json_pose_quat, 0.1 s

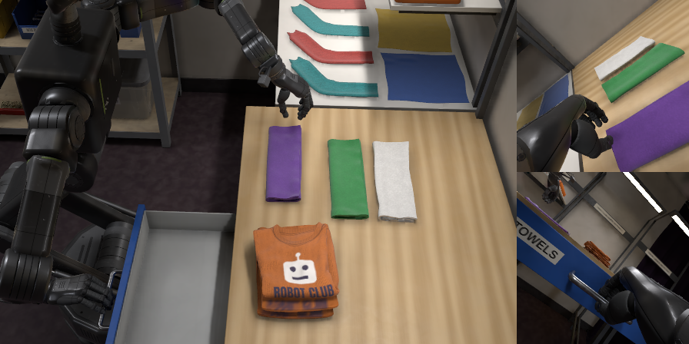R 109 -407 720, 73 -3 -68, 68 4 73, 0, tips 16 39 123, 21 51 125, 3 50 124, -12 53 122, -29 52 109. L 558 101 894, -3 -5 -100, -100 1 3, 25, tips 15 -27 124, 21 -67 125, 4 -67 125, -13 -67 122, -28 -69 109. Base. Camera 514 -1153 2009, -3 68 -74, 100 4 0
{"right": {"position": [0.109, -0.407, 0.720], "rotation": [0.299, 0.639, 0.657, 0.267], "gripper": 0.000, "thumb": [0.016, 0.039, 0.123], "index": [0.021, 0.051, 0.125], "middle": [0.003, 0.050, 0.124], "ring": [-0.012, 0.053, 0.122], "little": [-0.029, 0.052, 0.109]}, "left": {"position": [0.558, 0.101, 0.894], "rotation": [0.031, 0.704, -0.710, 0.008], "gripper": 0.025, "thumb": [0.015, -0.027, 0.124], "index": [0.021, -0.067, 0.125], "middle": [0.004, -0.067, 0.125], "ring": [-0.013, -0.067, 0.122], "little": [-0.028, -0.069, 0.109]}, "base": [0.000, 0.000, 0.000]}

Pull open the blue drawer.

{"right": {"position": [0.101, -0.406, 0.722], "rotation": [0.294, 0.641, 0.655, 0.271], "thumb": [0.021, 0.078, 0.100], "index": [0.019, 0.029, 0.113], "middle": [0.005, 0.042, 0.119], "ring": [-0.011, 0.047, 0.119], "little": [-0.027, 0.050, 0.109]}, "left": {"ring": [-0.012, -0.066, 0.122], "little": [-0.028, -0.068, 0.109]}}
